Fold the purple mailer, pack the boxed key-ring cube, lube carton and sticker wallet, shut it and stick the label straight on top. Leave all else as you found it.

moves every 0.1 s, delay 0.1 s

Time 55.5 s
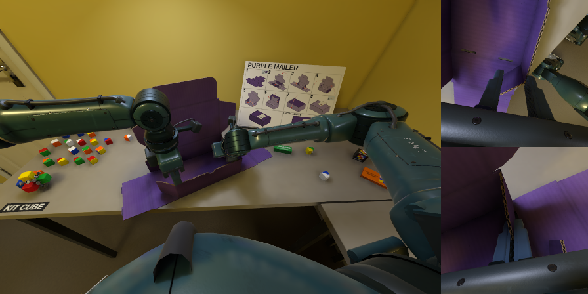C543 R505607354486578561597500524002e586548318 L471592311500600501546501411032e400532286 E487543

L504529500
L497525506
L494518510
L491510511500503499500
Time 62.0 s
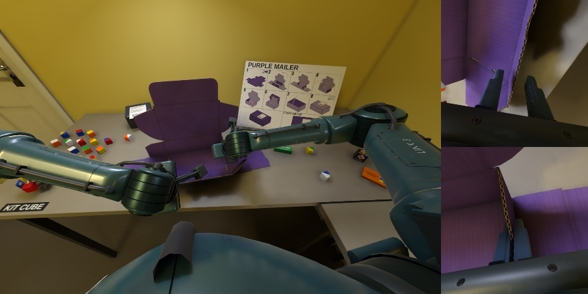C543 R504608353485578561597501524002e586549318 L466601314489582556517557420032e400537286 E487543

L499507505e502499501
L500500501500500500500e500499500
hold
hold
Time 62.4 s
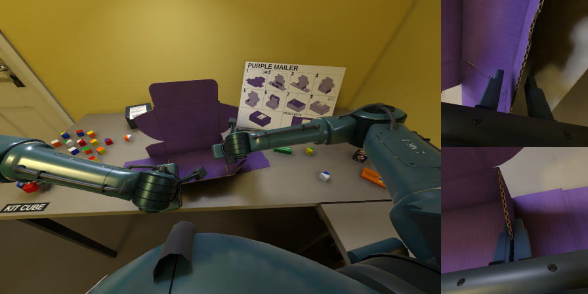C543 R504608353485578561597501524002e586549318 L465604316488582556517557420032e400537286 E487543

hold
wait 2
L500499500
hold
hold
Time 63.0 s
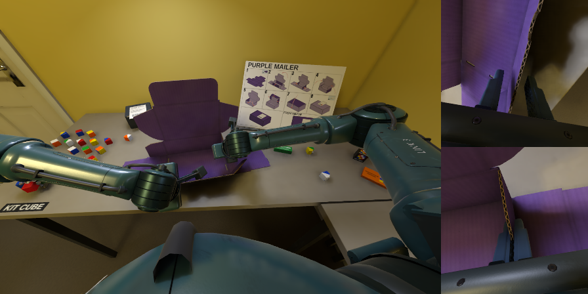C543 R504608353485578561597501524002e586549318 L465604316488582556517558420032e400537286 E487543

hold
L500501501500500500468
hold
hold
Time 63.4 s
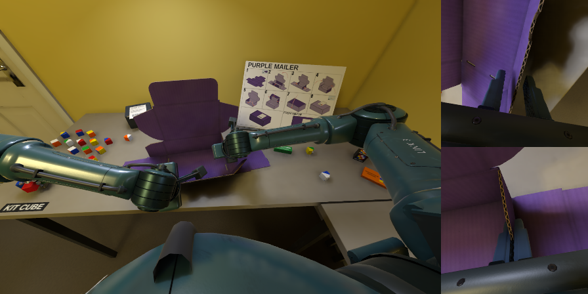C543 R504608353485578561597501524002e586549318 L465604316488582556517558420019e400537286 E487543

L500500500
hold
hold
hold
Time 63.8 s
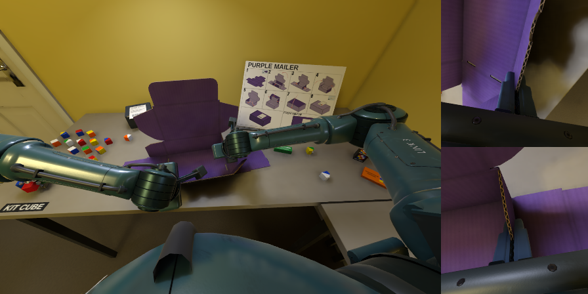C543 R504608353484578561597501524002e586549318 L465604316488582557517558420003e400537286 E487543

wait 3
R501504499497499498500
R502503499493498497500
R504502500488496496500 L500500501496500499500
R505504499487494495500 L499500503489500498500
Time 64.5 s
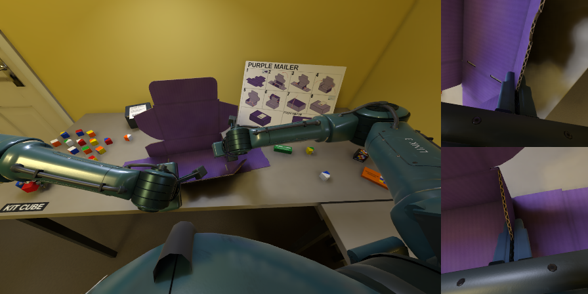C543 R505607354484582555596501527002e587547318 L465604316489583555517556419003e400537286 E487543

R506506499489492495500 L499499505482500497500
R506507499493492496500 L498500506478500496500
R505507499496494497500 L498501508475500495500
L497502508474500495500
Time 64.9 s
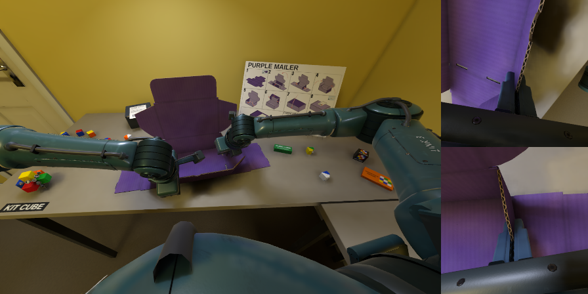C543 R506607354480586547593502537002e589546317 L465602318494596529519530406003e397534284 E487543

R503507499498499497500 L498503508476500495500
L498504506481500496500
L499505504487500498500
L499505502494500499500
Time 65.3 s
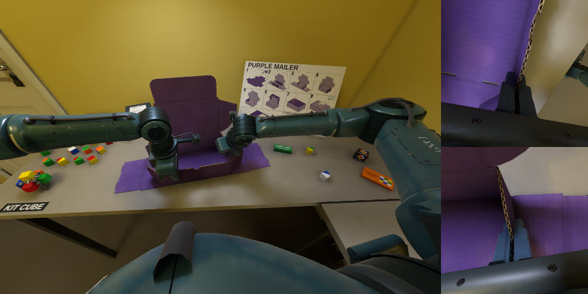C543 R506607354480586547593502538002e590546316 L464602321500600502520502402003e399536285 E487543

hold
hold
R502506499503500499500
R502506499508500501500
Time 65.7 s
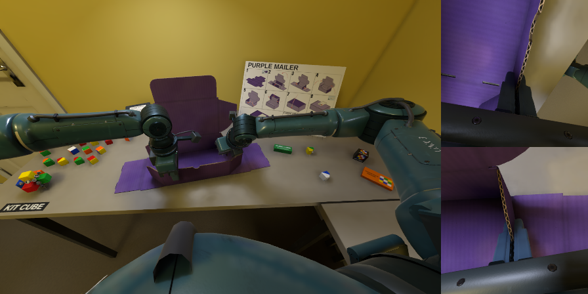C543 R506607354479585548593501538002e590546316 L464602321500600501521501402003e399536285 E487543

R501506499512500502500e505507497
R500505500512500503500e504507497
R499505501508501502500
R499507500504502501500
